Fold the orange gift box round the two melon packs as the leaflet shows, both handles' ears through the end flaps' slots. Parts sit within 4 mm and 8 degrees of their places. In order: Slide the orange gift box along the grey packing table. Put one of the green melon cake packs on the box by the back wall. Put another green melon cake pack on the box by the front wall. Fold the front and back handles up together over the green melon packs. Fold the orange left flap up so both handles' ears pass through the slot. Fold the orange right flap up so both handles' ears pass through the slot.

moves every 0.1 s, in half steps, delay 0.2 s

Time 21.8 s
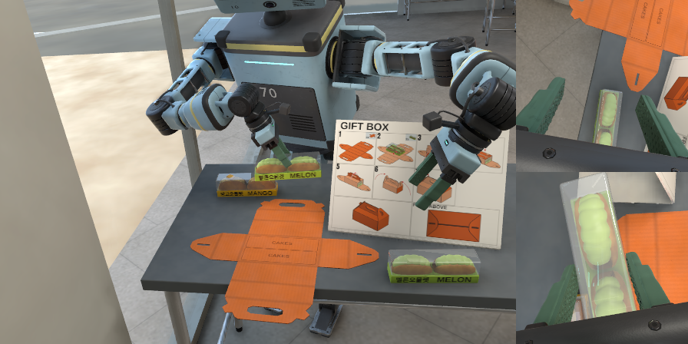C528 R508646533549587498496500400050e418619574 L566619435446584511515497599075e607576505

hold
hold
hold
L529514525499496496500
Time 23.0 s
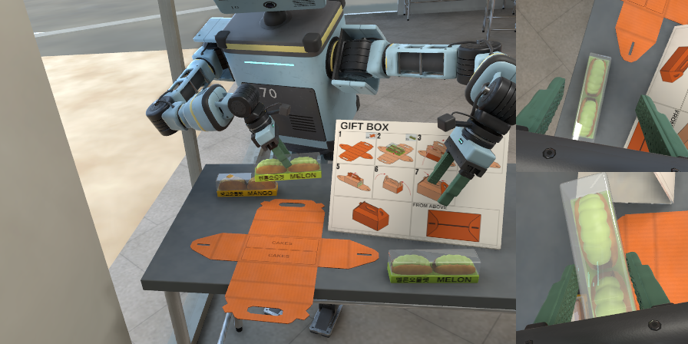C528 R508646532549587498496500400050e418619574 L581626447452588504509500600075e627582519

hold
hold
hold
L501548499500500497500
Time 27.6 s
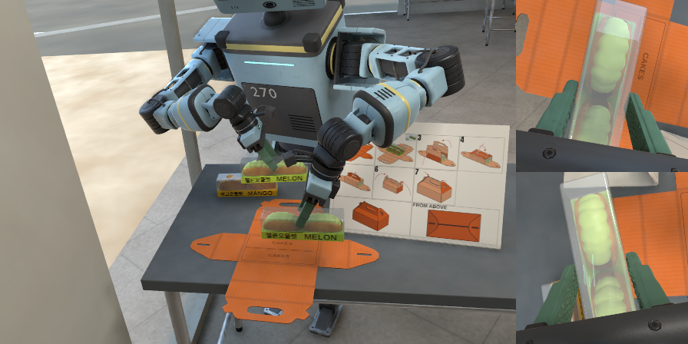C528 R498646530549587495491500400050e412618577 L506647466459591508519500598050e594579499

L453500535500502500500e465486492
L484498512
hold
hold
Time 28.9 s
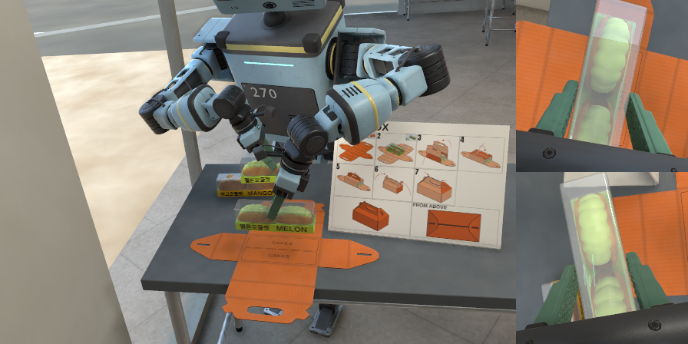C528 R498646530549587495491500400050e412619577 L495647474459591509521500598050e586577497

L501600501
L501588501499500501500
R500498500 L504556501
hold
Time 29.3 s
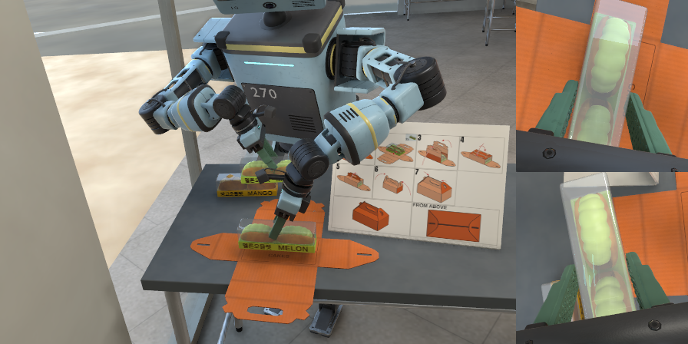C528 R498646530549587495491500400050e412619577 L495667474459591509521500598050e584586495

hold
hold
L500506500
L500512500e493500498
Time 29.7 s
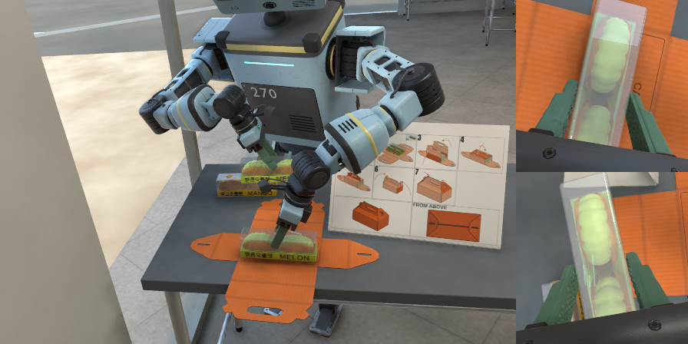C528 R498646530549587495491500400050e412619577 L496669474459591509521500598050e584587495

L500510500
hold
hold
L499500501500500500518
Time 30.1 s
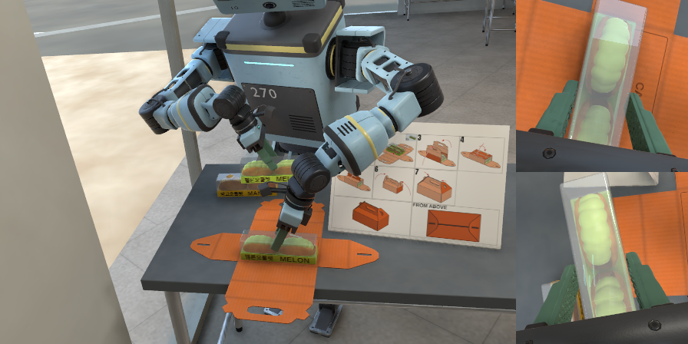C528 R498646530549587495491500400050e412619577 L496671474459591509521500598050e583588495

hold
hold
hold
R500500494 L500494500
R502500462500502500500 L501460499
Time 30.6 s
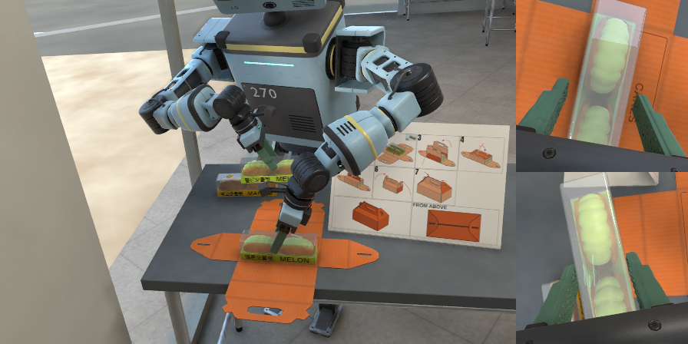C528 R498646530549587495491500400050e412619577 L496671474459591509521500598068e583588495

R505502428500506500500 L500426497
R509502414500508500500 L499422484494500497500
R509502411500508500500 L496440467490500493500
R507502410497508500500 L492472443483498488500
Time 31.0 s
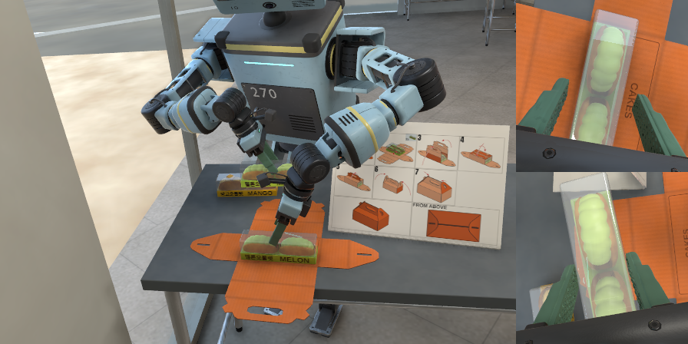C528 R499646519549587495489500401050e419617572 L496660473459591508521501598068e585582496

R506502408497510500500 L490500423476498484500e446482493
R507502410500510500500 L490512415475498483500e442488495
R507502415499508501500 L490510421475498485500e442494495
R504502449 L497510453483498491500e470500498
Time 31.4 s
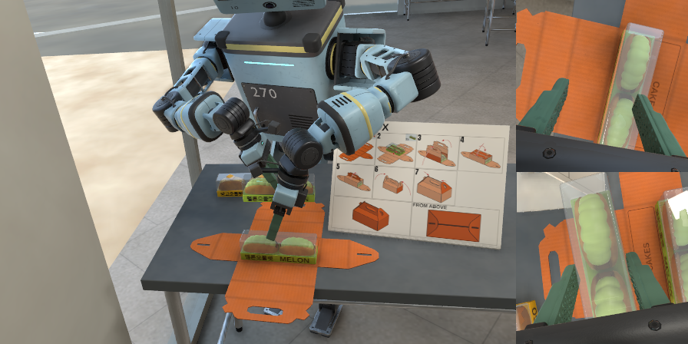C528 R500647500549587492482501402050e431612565 L494655460468595494520513597068e575578495

R502498484497502500500 L499500484
L501500499499500499500
hold
hold
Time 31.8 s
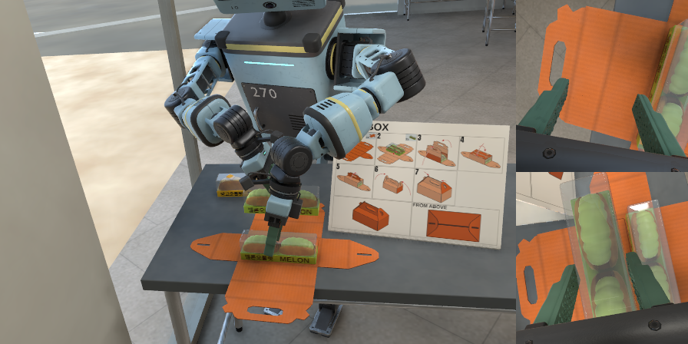C528 R501647491548587490480500402050e436610563 L493657451473595485520521596068e571578495

hold
hold
R501498499
hold
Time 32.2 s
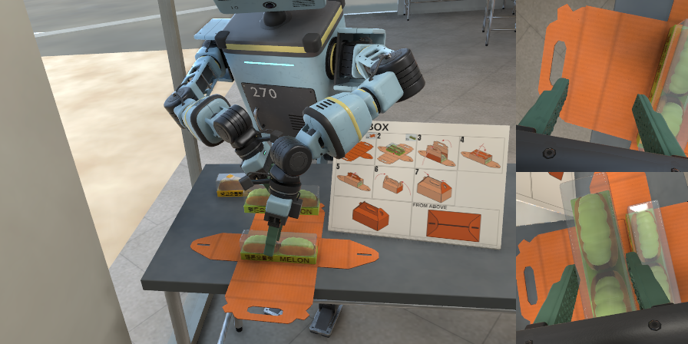C528 R501647491548587490480500402050e436610563 L493657451474595485520521596068e571578495

hold
hold
R497538500500502500500
R493578498500504500500
R492592500
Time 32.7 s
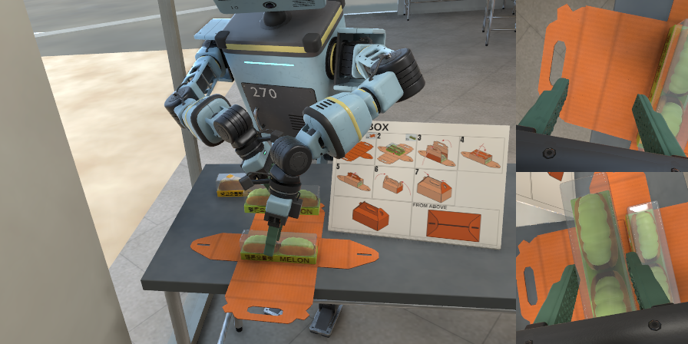C528 R501648491548587490479500402050e437611563 L493657451474595485520521596068e571578495

R496582499
R499566499
R500544500
R500522500
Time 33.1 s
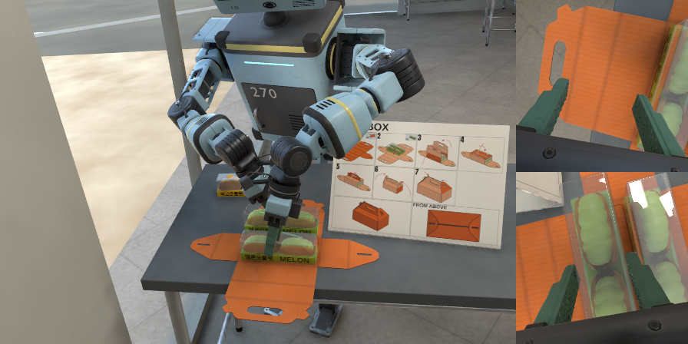C528 R500667490548587489478500402050e439619565 L493657451474595485520521596068e571578495

hold
hold
R499502501500500500510 L500500500
hold
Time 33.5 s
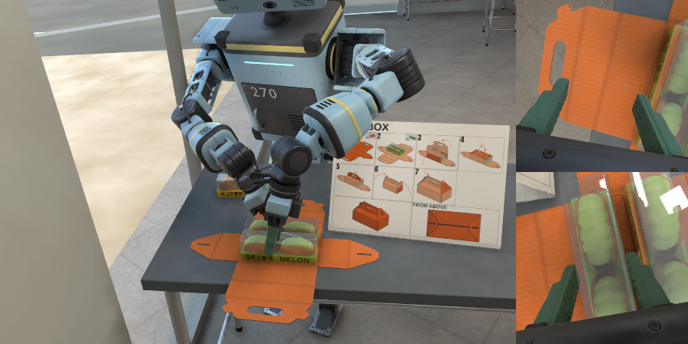C528 R500671490548587489478500402050e439620565 L493656451474595485520521596068e571578495

R500500500
hold
hold
hold
R501496499484500504500
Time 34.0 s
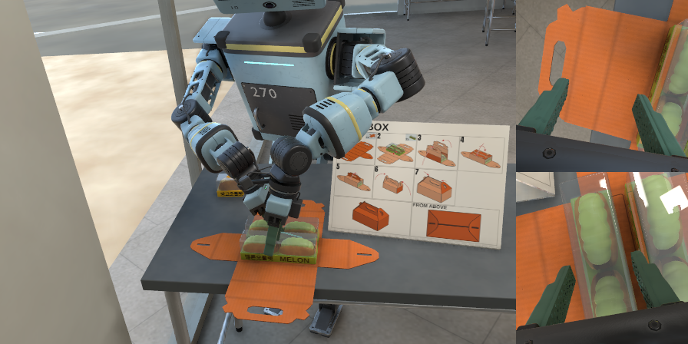C528 R500671490548587489478500402060e439621565 L493657451474595485520521596068e571578495

R503492500469500508500
R503492503463500508500
R506492503462500506500
R507492502462500506500
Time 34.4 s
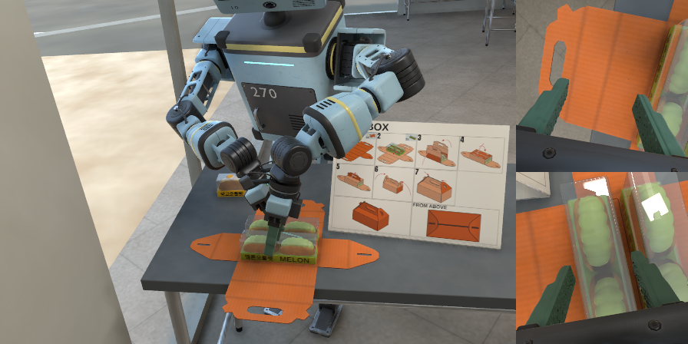C528 R500670490544586473478481404060e432622568 L493656451474595485520521596068e571578495

R506494503465500506500
R503496503466500508500
R501498501467500507500
R500498494480500502500
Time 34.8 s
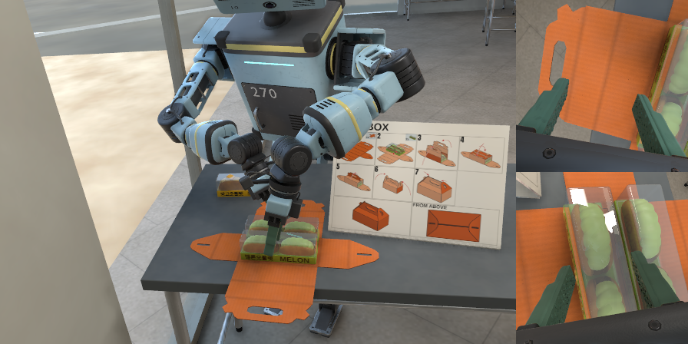C528 R501668491539577450481453414060e425626573 L493656451474595485520521596068e571578495

R497500486
R495500480
R496500482
R497498489
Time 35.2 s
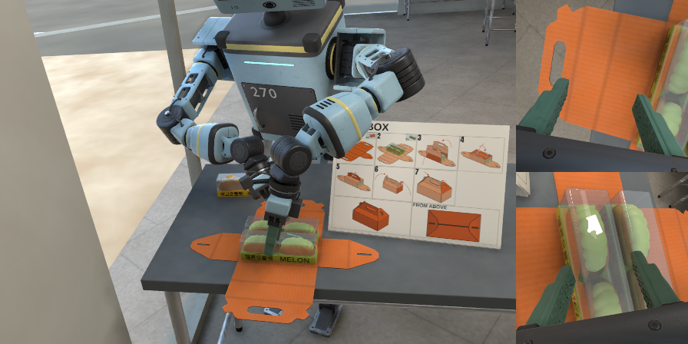C528 R501668488538573443481446418060e425627574 L493656451474595485520521596068e571578495

hold
R500500500
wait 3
R503458514504502501500 L495506463487500493460
R505420534511502503500 L491510425478498485460
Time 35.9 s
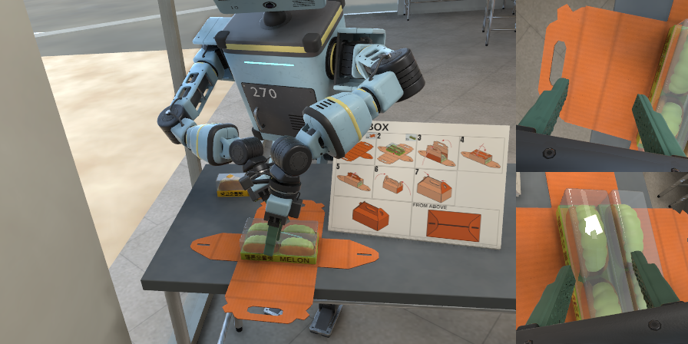C528 R501668487538573443481446418060e426626573 L493656451474595485520521596068e571578495

R505436557520504509500 L489510414473498484460
R506474575528508515500 L490514415472498483500
R510494582532510519500 L491526425475498485500
R510500585534510520500 L494544439480498488500e445552506
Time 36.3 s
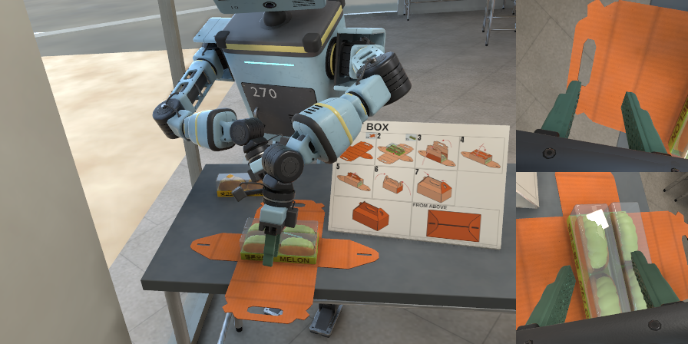C528 R502656496533580450481454413060e423619570 L491659436483594470522533592029e558581495

R507504585534510520500 L496568465487498493500e459562506
R507504585534510520500 L499580487
R508504586534510520500 L499554499
R508502586532510522500 L500516500
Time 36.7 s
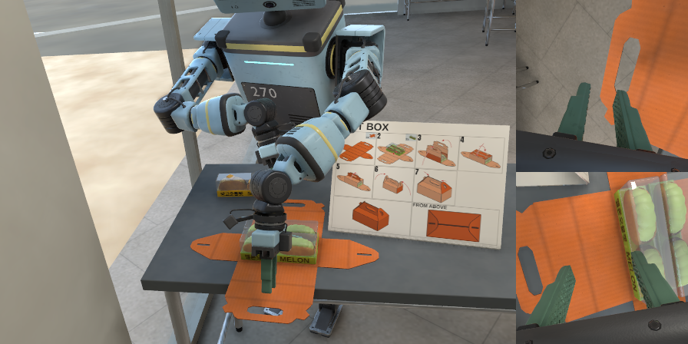C528 R504656514518594470479473406060e428614567 L490670426491591459523542588026e548593496

R506512586531508520500
R509528581531508517500e527500491
R506562552522506512500e518506496
R501586521
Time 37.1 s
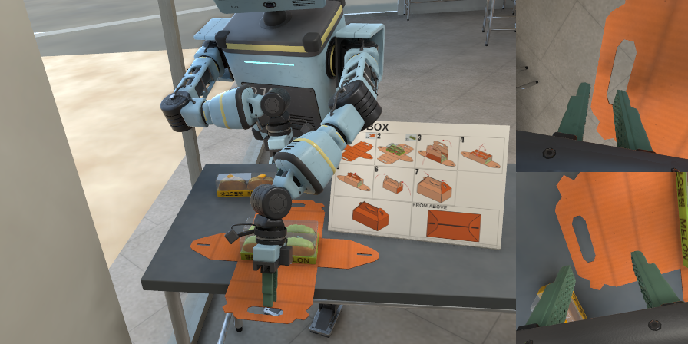C528 R506658533502600492475492404060e434613564 L490674426491591459523542588026e548595496

R500562508
R500522503501500501500
hold
R501498499500500500500
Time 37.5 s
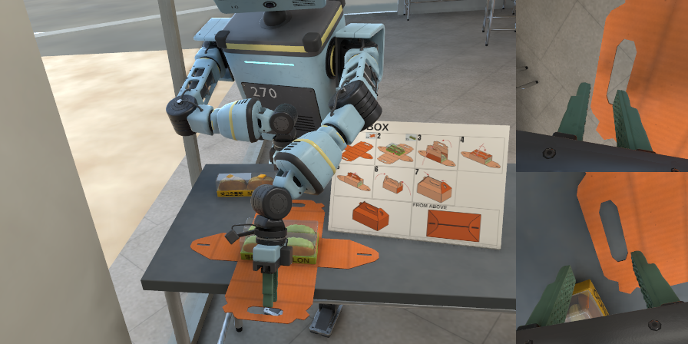C528 R506672538498600499473498404060e435617565 L490675426491591459523542588026e548595496

hold
hold
R500516500500500500466
R500532500 L499506499
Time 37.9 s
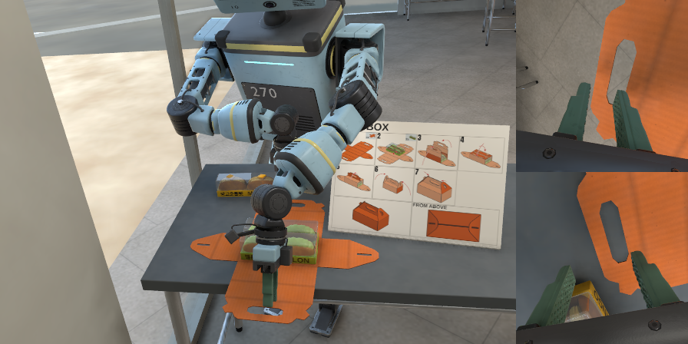C528 R506671538498600499473498404060e435617565 L490675426491591459523542588026e548595496

R499538499 L497528489
R499538499499500499500 L495550477
R499536499 L496550479
R499530499 L497534486
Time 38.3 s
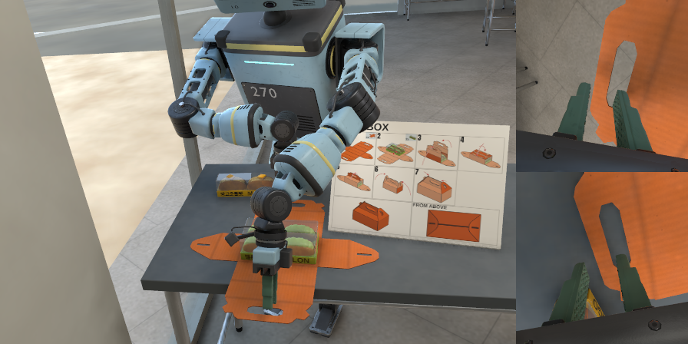C528 R506678538498600499473498404026e436621567 L490679424491591459523542588026e543601498

R499516496 L500514497
R499506490 L501504507
R497500489 L503500506
R497498491 L501502504
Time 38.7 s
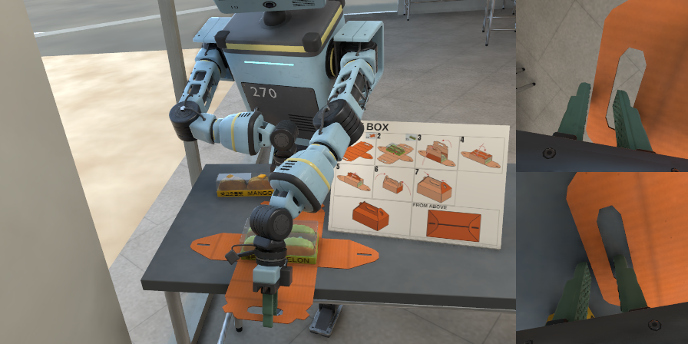C528 R506683537498600499473498404027e436622567 L490685422491591459523542588026e540606500

R499494493497502494500 L500500503503504506500
R499490493495502486500 L500496503505506511500
R497484494492500480500 L500490506507510519500
R496480493489500474500 L498484507507512524500
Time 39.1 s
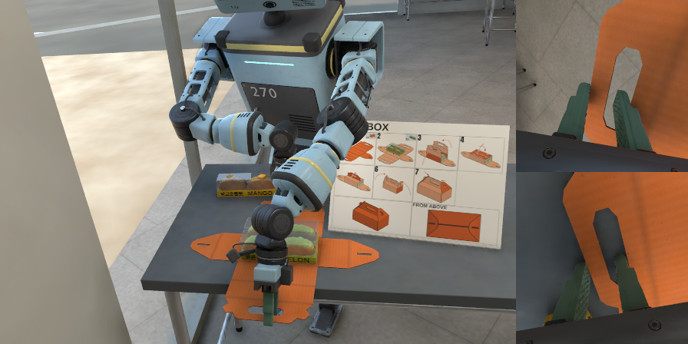C528 R506682537502600499473499404027e433623568 L490685422488590459523543587026e544605499

R497476489491498473500 L500480508508510526500
R497476489492496474500 L500478508508508523500
R499484490493498484500 L500486508505504514500
hold
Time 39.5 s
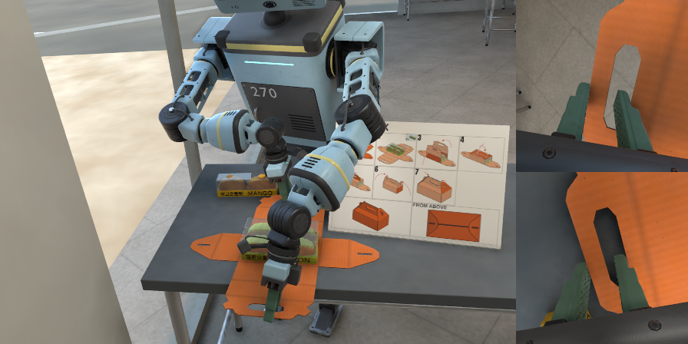C528 R506678536520598494475499403027e424624573 L490681423470588464522543588027e555603496

hold
hold
R496474487497498494500 L501480513513502502500
R495450480496496487500 L504454521524500505500
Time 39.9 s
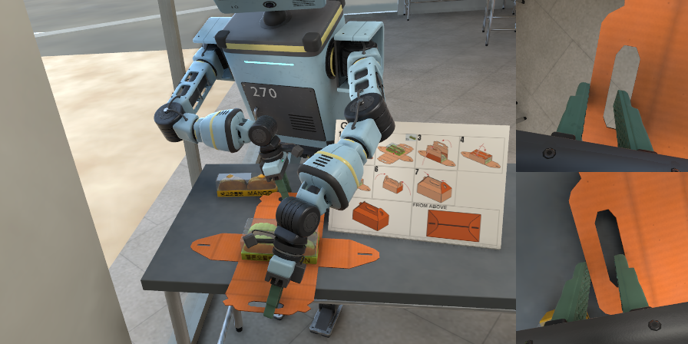C528 R506677536525597493475499403027e423625574 L490679423466587465520543588027e556603496

R492434469496498487500 L505434531530502508500
R491430462496500487500 L506430541532504508500
R490428452496500484500 L508430548534504509500
R488432447496500482500 L510432554532504510500
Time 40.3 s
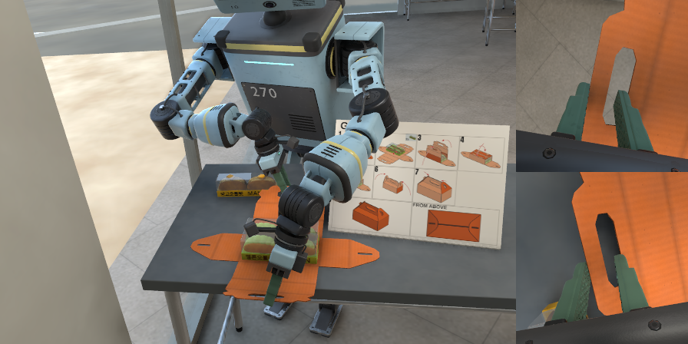C528 R505666532533594492478500402027e419620574 L491668427461590480519529594027e561597494

R487438443495502483500 L510436560531504512500
R487444440495502483500 L512442561529504513500
R484454440496500482500 L510446560524502513500e552478502
R480462439497500483500 L510452557517502514500e558478505
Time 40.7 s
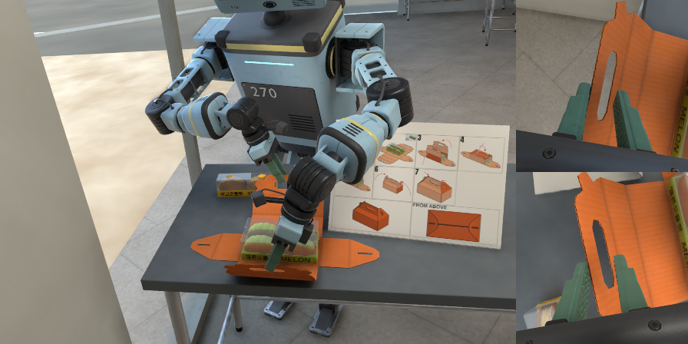C528 R502652521545589489478500403026e418616573 L493653439454589502520509598026e572592494

R476472432496500484500 L512466561510500513500
R476484429496500487500 L512482564507500510500
R484494454 L506492541
R495498483499502499500 L501498513
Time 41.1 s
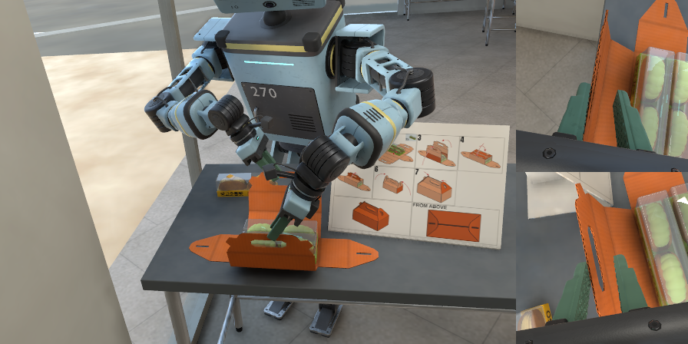C528 R498644506556582488478501402026e420615571 L495644453445583511520501598026e586588496

hold
hold
hold
R500502500500496500500
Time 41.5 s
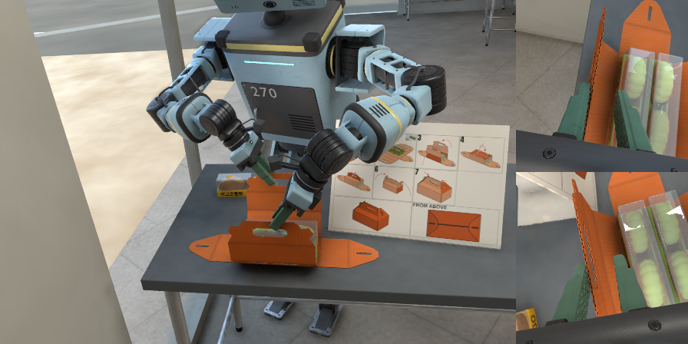C528 R496644503558581487477500403026e420615571 L496644456444582512520500598026e587588496

hold
R499500499500498500500
hold
hold
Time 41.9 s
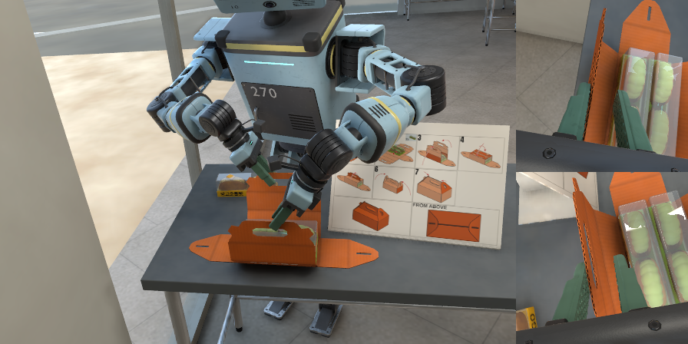C528 R496644503558581488479500402026e421615571 L496644456444582512521500598026e587588496

R500500500
R500500500500500500474
hold
hold
hold
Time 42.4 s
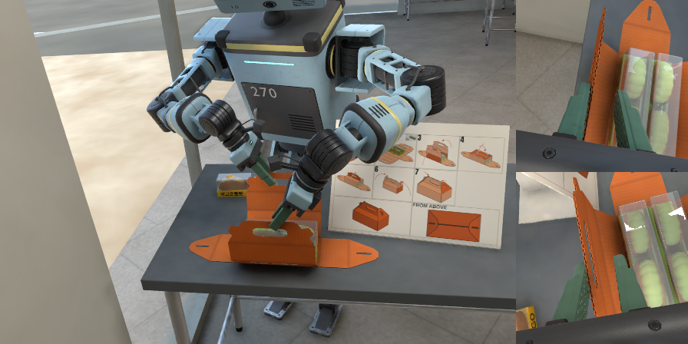C528 R496644503558581488480500402018e421615571 L496644456444582512521500598026e587588496

L504500499
L527504491
L550508485499498501500
L560510490
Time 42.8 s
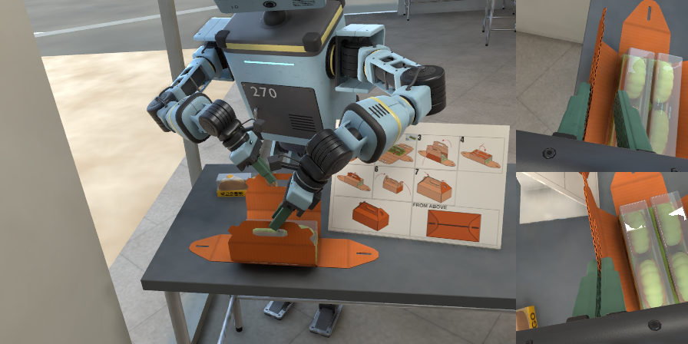C528 R496644503558581489480501402002e421615570 L497644456444582512521500598026e588589496

L552512497
L530508508
L508504514
L500502511501500499500
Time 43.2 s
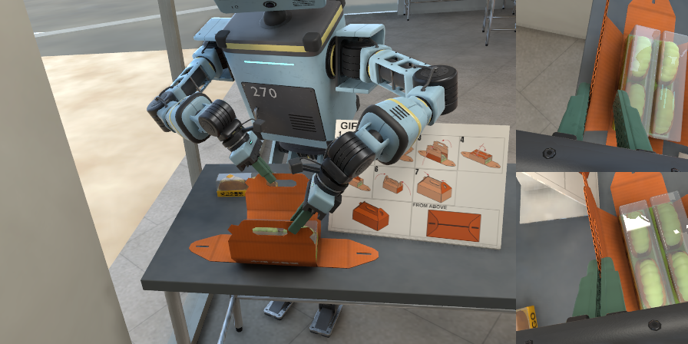C528 R496644503558581489480501402002e421615571 L508646454444582511520501598026e596590499

hold
hold
L497500500
L497500500500500500474
